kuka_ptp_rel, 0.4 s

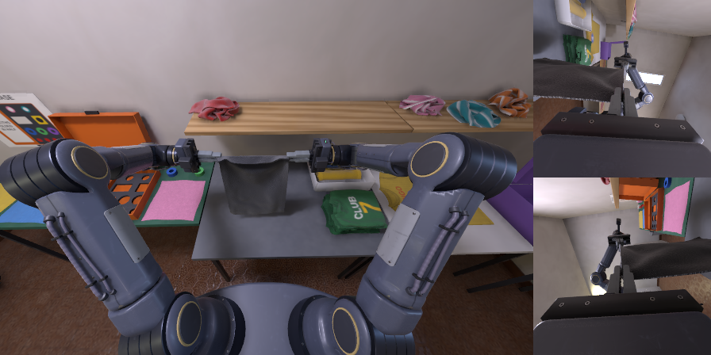R joints 0 34 -13 91 72 90 -35, 500 -78 379, -1 100 -4, -4 -4 -100, 4. L joints 10 34 -12 85 67 99 -33, 500 163 379, 0 -100 -4, 4 -4 100, 4. Torso joints 522. Base. Head 0 48. Camera 52 0 775, 67 0 -74, 0 -100 0

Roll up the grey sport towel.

R: PTP_REL {A1 -1.81, A2 0.50, A3 -2.75, A4 0.11, A5 1.06, A6 1.45, A7 26.79}
R: GRIP(0.0)
L: PTP_REL {A1 -1.24, A2 0.30, A3 -2.00, A4 0.11, A5 0.62, A6 0.94, A7 26.97}
L: GRIP(0.0)
